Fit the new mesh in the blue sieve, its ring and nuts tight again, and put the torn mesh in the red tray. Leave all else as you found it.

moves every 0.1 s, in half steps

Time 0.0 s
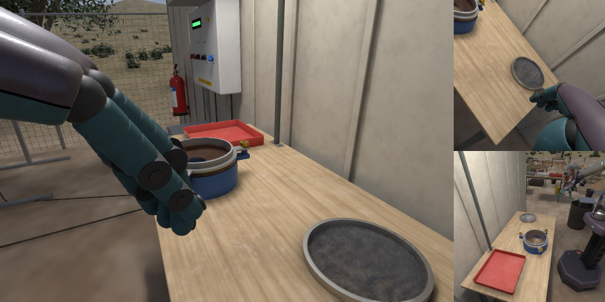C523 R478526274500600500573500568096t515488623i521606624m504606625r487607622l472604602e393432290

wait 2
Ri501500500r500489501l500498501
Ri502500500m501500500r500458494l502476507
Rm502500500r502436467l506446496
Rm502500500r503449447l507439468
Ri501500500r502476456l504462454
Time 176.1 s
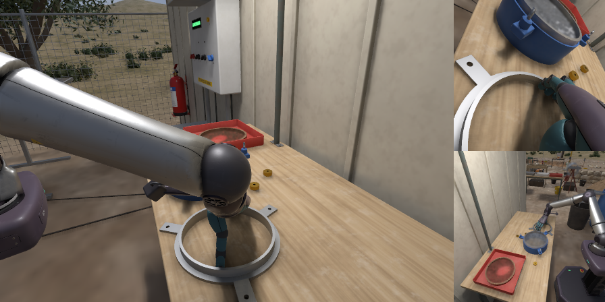C523 R495592350500600500503500600096t514469610i521628608m504628609r488628606l470624585e420501312

Rt502492492i500503498m499505497r499505496
R498500500498502500500t502490492r499506496
Rt502489492
R496496500t502488491m499505498r499506496
R496476500t502487489i500503498m499505497r499507496
R498450500t503486488m499506497r499507495
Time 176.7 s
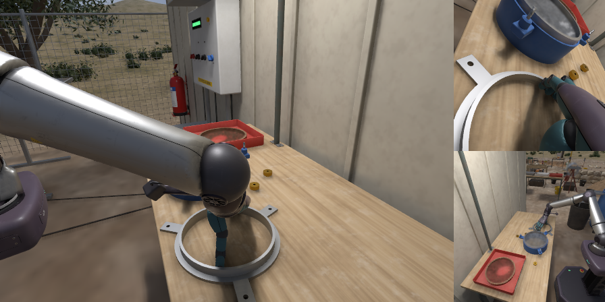C523 R495592350500600499504501600096t514469610i521629607m504629609r488628606l470624585e420500312

R498412500t503485487r499508495
R498386502t503484486
R493376514500502498500t503483485m500507496r499509494
R491384530500504500500t503482484i501504498r499509493
R481402561500510500500t503481483
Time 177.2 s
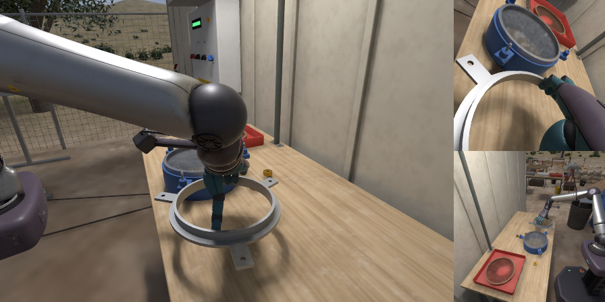C523 R494572351501600499505501600096t514469610i521629608m504629609r488628606l470624585e414491317

R474422589502516500500t504481482i500504497m499508496r499510492
R464446614500520500500t504480481
R460464626500524500500t504479480i500505496m499509495r499511491e459448550
R459482634500524500500t504479479r498512491e465454552
R459492634502526500500t504478478i500506496r498512490
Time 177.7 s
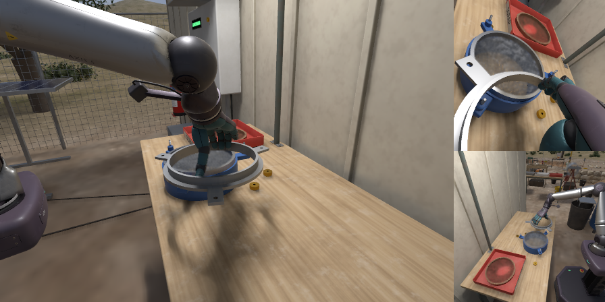C523 R488561373500600499519501598096t515469610i521628608m505628609r488628606l470624585e406479327

R459498634502524500500t504477477m498510494r498513490
R457500634502524500500t503477476r498513489
R457500634500524498500t503476475i500506495r498514489
R459500630500524498500t504476475m498511494
R464500612500520498500i501507494m498511493r498515488
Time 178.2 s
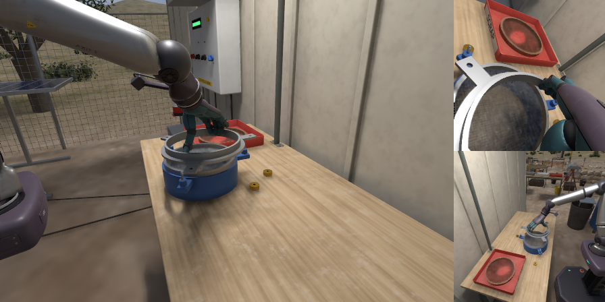C523 R481561399500600500535501594096t514469610i521628608m504629609r488628606l470624585e401472340

R472500587502516500500t506476474
R483498551i501507495m498512493
R491498524r498516487
Rt507475474m498512493
Ri501508495r498516486
